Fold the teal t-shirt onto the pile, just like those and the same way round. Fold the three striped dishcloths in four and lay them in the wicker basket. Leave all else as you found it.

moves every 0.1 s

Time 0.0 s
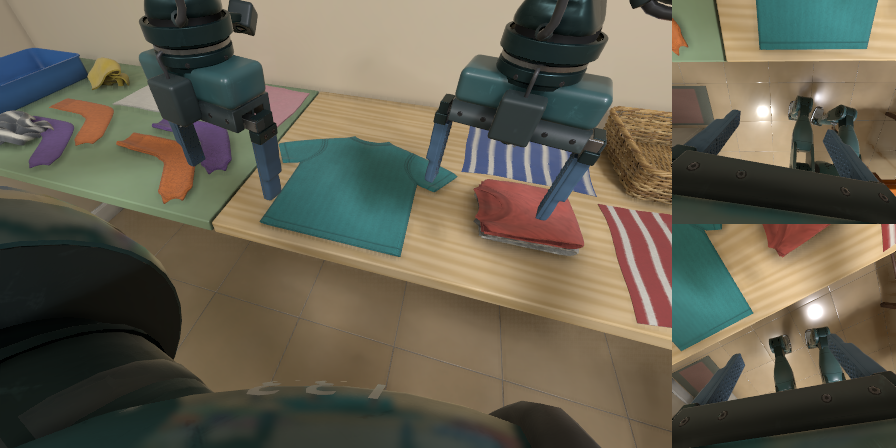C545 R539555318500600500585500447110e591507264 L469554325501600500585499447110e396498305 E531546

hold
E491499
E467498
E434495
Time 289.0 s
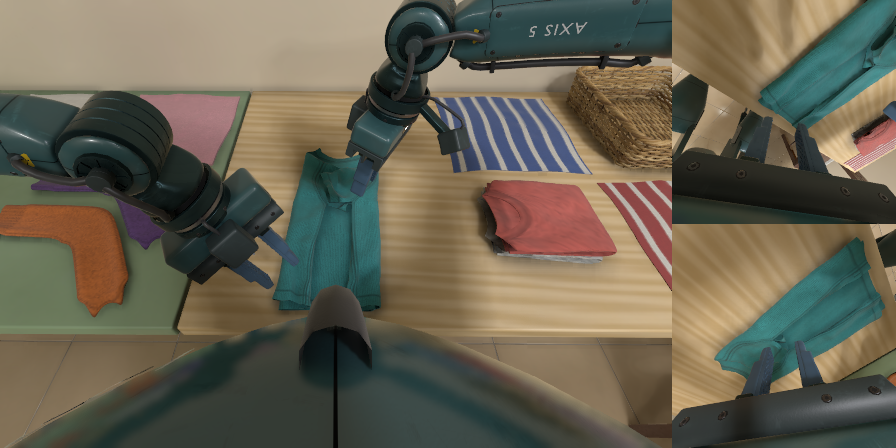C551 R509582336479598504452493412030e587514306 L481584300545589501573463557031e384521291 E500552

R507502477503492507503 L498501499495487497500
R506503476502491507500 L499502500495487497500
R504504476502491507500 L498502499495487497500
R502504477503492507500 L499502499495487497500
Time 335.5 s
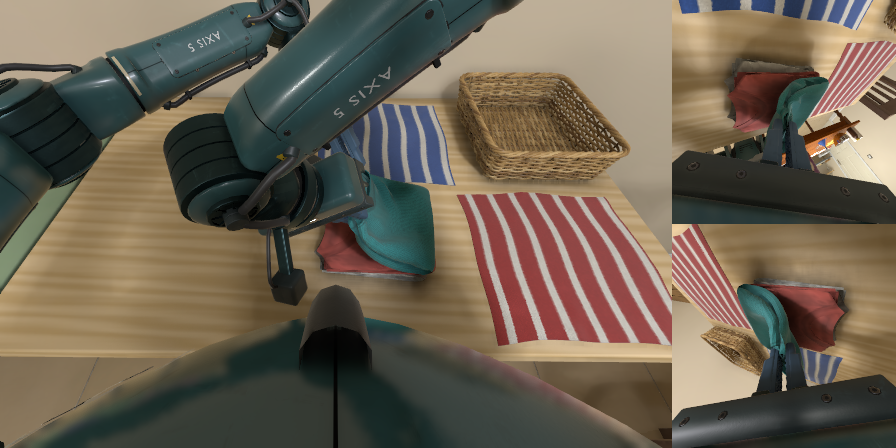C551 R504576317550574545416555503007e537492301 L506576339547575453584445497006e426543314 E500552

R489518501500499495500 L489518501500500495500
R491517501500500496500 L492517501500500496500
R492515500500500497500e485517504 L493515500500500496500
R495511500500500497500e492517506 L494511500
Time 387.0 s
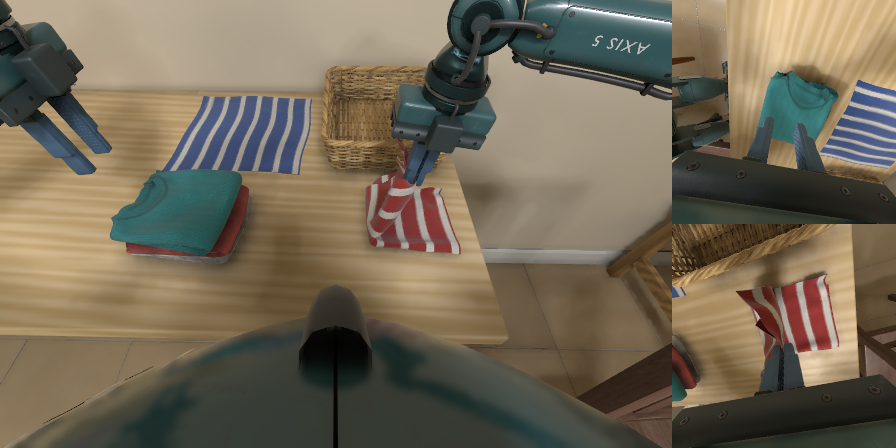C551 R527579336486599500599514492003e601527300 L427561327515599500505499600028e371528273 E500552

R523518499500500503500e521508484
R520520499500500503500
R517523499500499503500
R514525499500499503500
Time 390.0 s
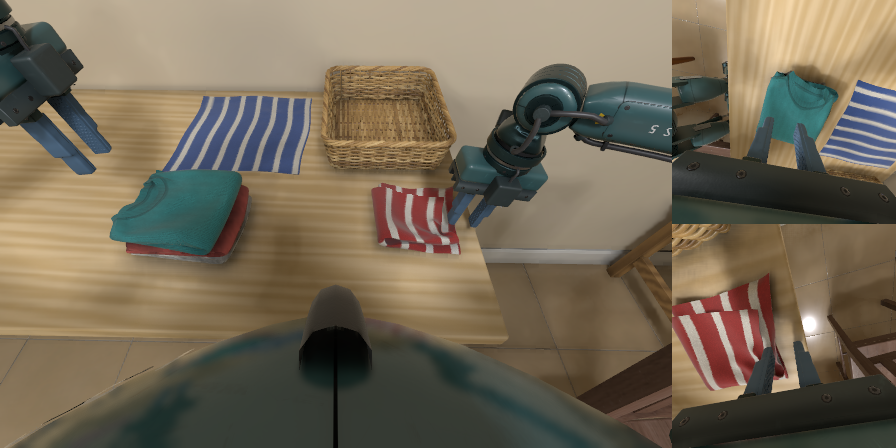C551 R550598333486599500599514493026e616536285 L427561327515599500505499600028e371528273 E500552

R507487499
R505483499e504491497
R503481500e502489497
R502482500
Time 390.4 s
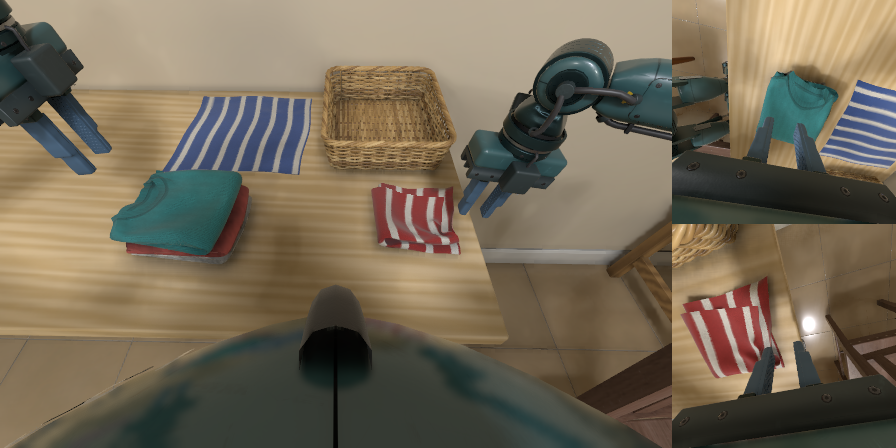C551 R552591332486599501599514494026e617532283 L427561327515599500505499600028e371528273 E500552

R501489500
hold
hold
hold
R494499501500500499500
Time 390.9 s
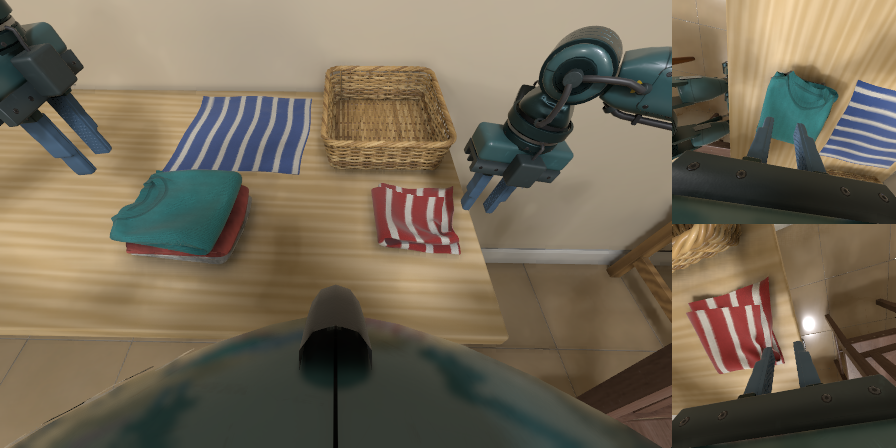C551 R553589332486599500599514493026e617531283 L427561327515599500505499600028e371528273 E500552

R487497502500500498503
R479496503500500497500
R474496504500500496503
R471497504500500495500
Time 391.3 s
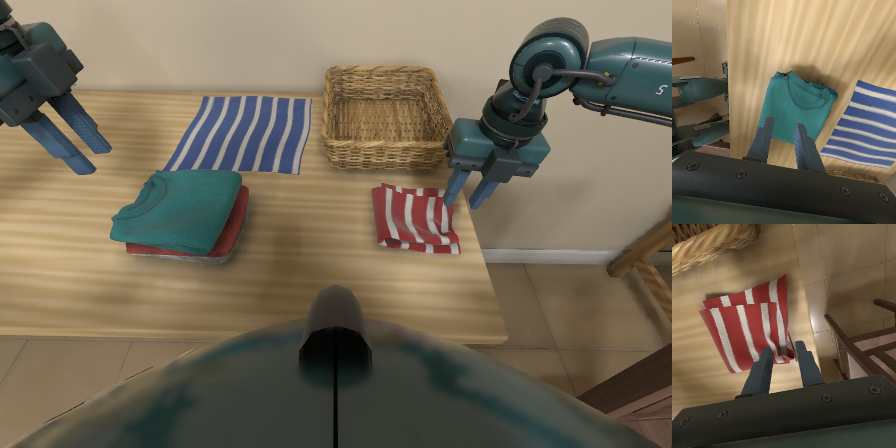C551 R545588333490600500599510493031e612530290 L427561327515599500505499600028e371528273 E500552

R472498504500500495500
R472499504500500495500
R472500504500500494503
R472502504500500494500
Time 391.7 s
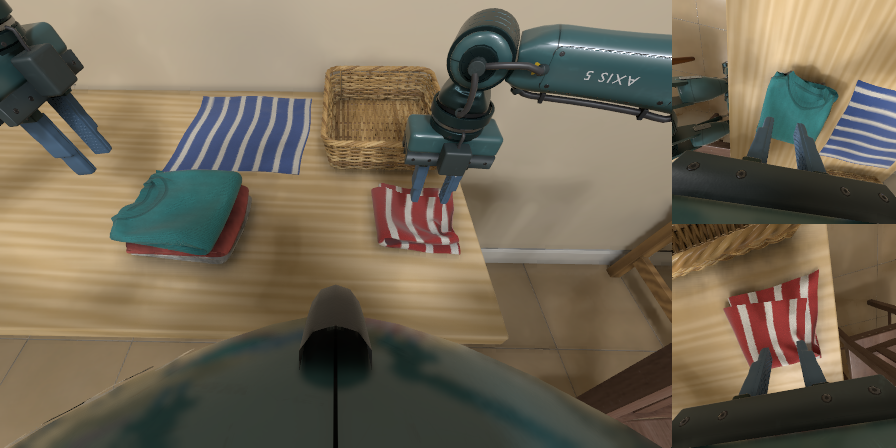C551 R532587335499600500600501493034e600529300 L427561327515599500505499600028e371528273 E500552

R473504504500500494500
R473507504500500493500
R474508504500500493500e464497517
R478508503500499495500
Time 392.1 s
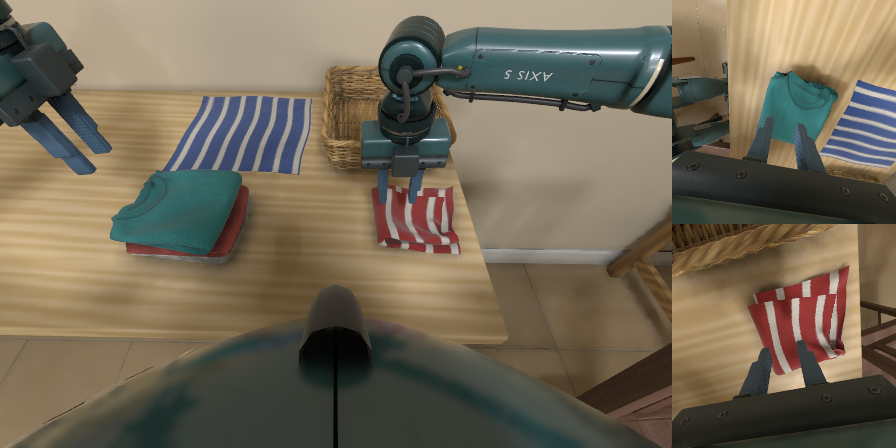C551 R521590337509600499599491493034e586528309 L427561327515599500505499600028e371528273 E500552

R485505502500500496503
R492503501500500498500
hold
hold
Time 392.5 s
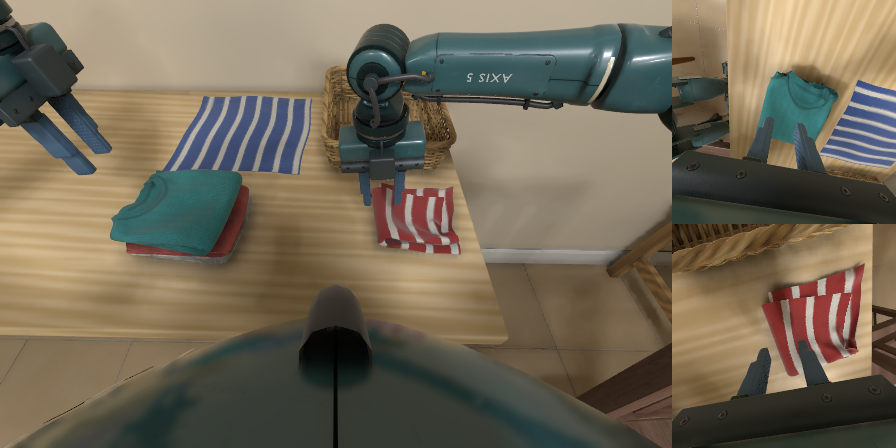C551 R517592338512599499599488494037e580528311 L427561327515599500505499600028e371528273 E500552

hold
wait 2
R501504500
R501508500500499499500
R501511499
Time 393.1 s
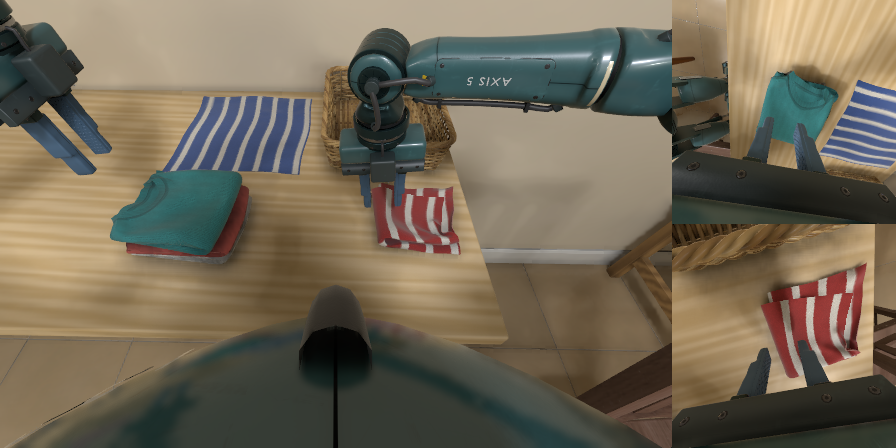C551 R517593338513599499599487494037e580529311 L427561327515599500505499600028e371528273 E500552

R501511499500499499503
R502512500500499500500
R501511500500498500500
R501510500
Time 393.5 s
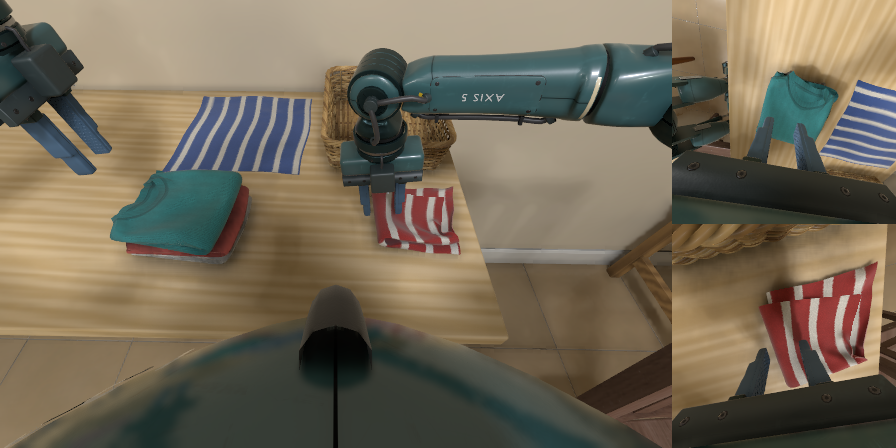C551 R518598338513599500599487496040e580531311 L427561327515599500505499600028e371528273 E500552

R501509500500499499500
hold
R500502500
hold
hold
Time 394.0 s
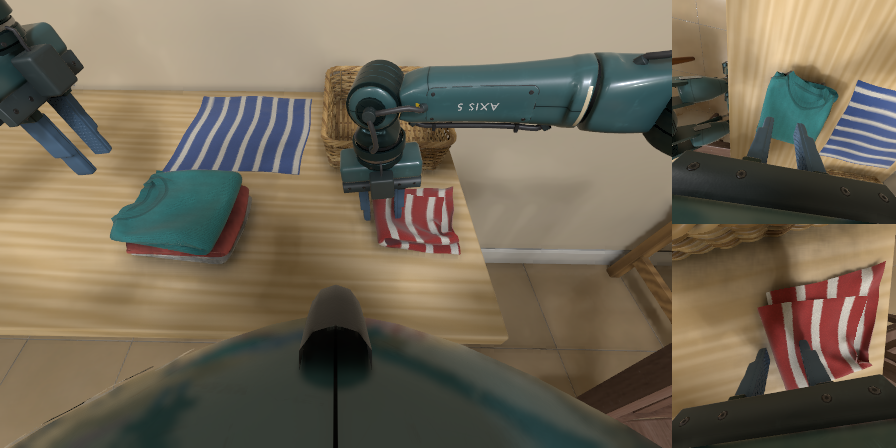C551 R518600338514599500599486497040e579533311 L427561327515599500505499600028e371528273 E500552

R500501500
R500504500
R500506500
R500506500
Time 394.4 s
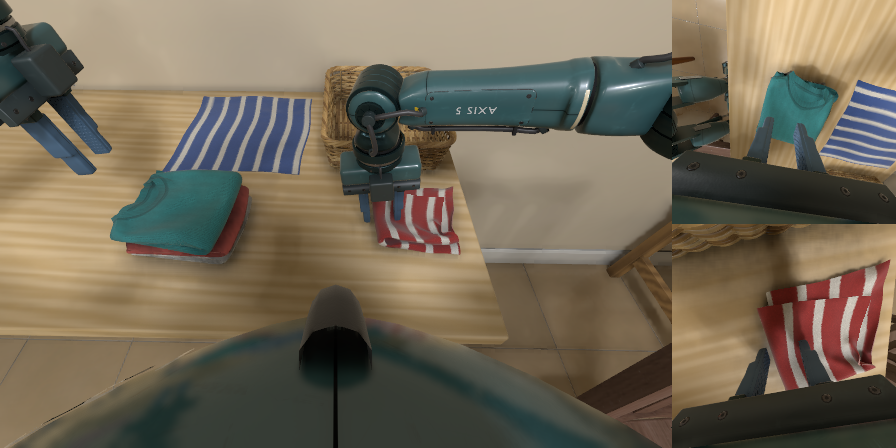C551 R518602338514599500599486497039e579533311 L427561327515599500505499600028e371528273 E500552

R501506500
R501505500
R501504500
R500503500
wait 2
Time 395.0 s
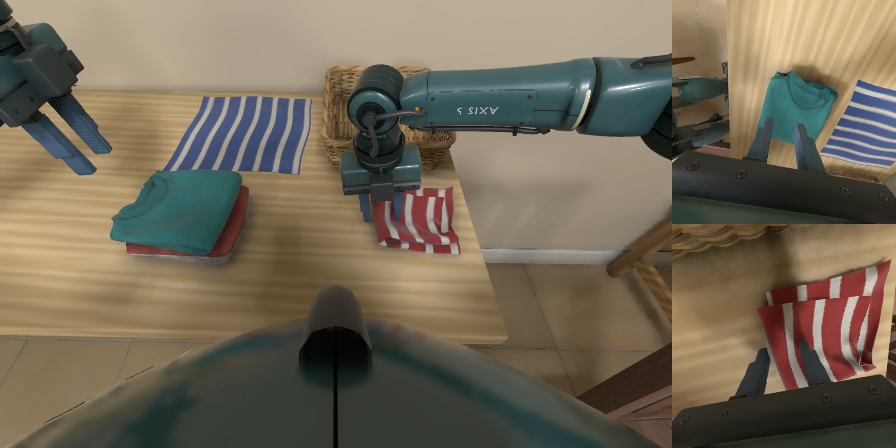C551 R518602338514599500599486497039e580533311 L427561327515599500505499600028e371528273 E500552

hold
hold
R501503500500500500496
R502503500
R504502500500500499496
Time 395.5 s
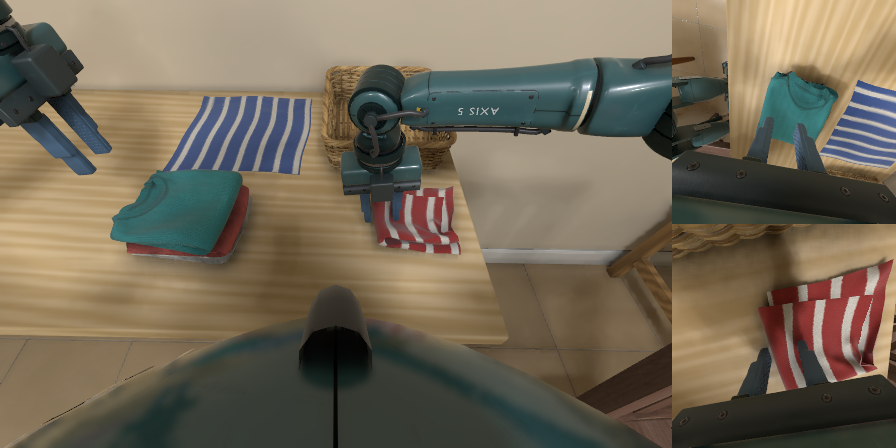C551 R518602338513599500599487497032e580533311 L427561327515599500505499600028e371528273 E500552

R505502500
R505502500500500499492
R505502500
R505502500500500499497
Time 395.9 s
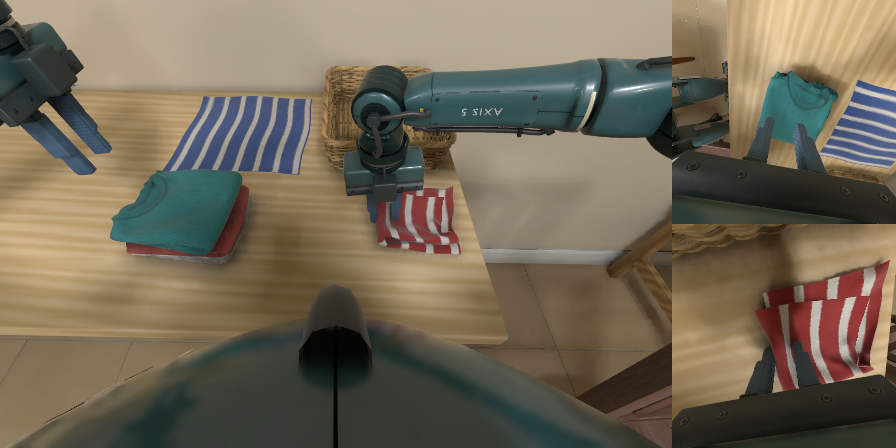C551 R519602338513599500599487497021e581533311 L427561327515599500505499600028e371528273 E500552

R505502500
R505502500500500499495
R505502500
R504502500500500499494
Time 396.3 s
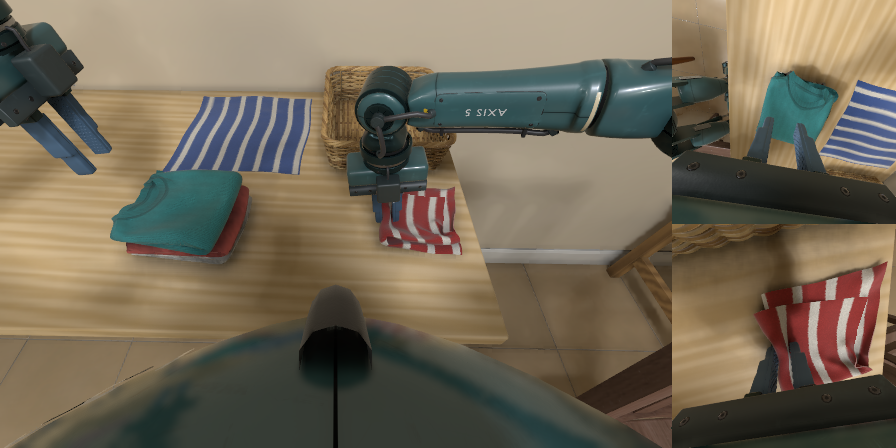C551 R520602338514599500599486497013e582533310 L427561327515599500505499600028e371528273 E500552

R504502500
R504502499499500500496
R504502499
R503503500500500500500
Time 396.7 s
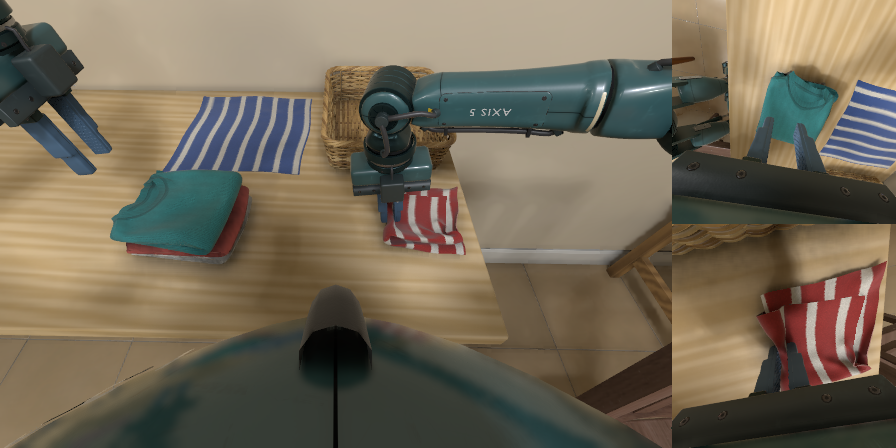C551 R522602337514599499599486497011e583533310 L427561327515599500505499600028e371528273 E500552

R503503500
R503502500500500500495
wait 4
R501502500
hold
hold
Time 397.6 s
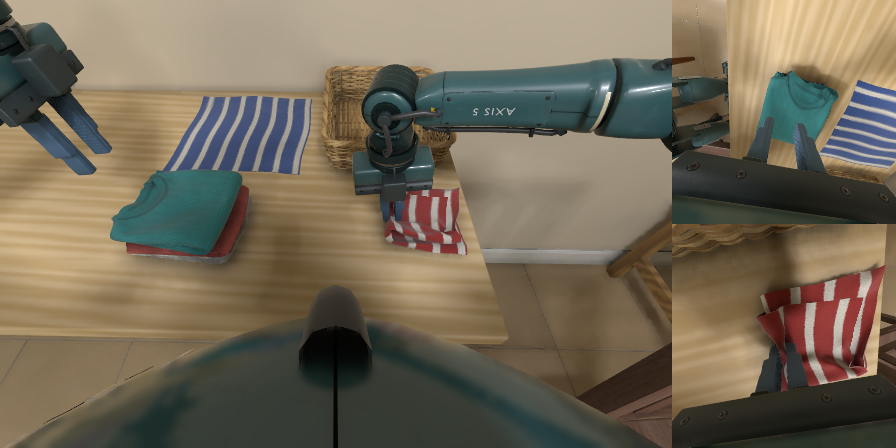C551 R522602338514599500599486497009e583533310 L427561327515599500505499600028e371528273 E500552

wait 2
R501496500
R502491500500500501500
R504484500500500502500
R505477500500500503500
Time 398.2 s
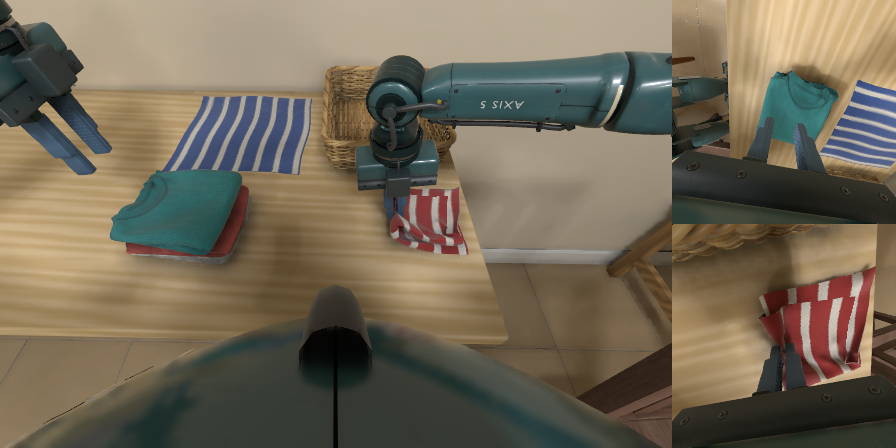C551 R523598337513599500599487497006e585531309 L427561327515599500505499600028e371528273 E500552

R507472500500500504500
R510470501500500505500
R514471501499500505500
R516472501499500504500
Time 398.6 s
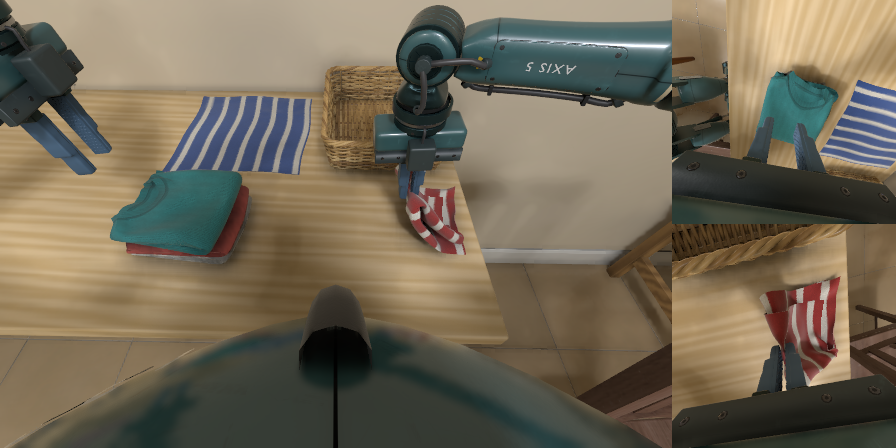C551 R526588338507600500600493497006e592527305 L427561327515599500505499600028e371528273 E500552

R514472501500500504500
R510472503500500504500
R503471506501500503500
R497470509503500501500
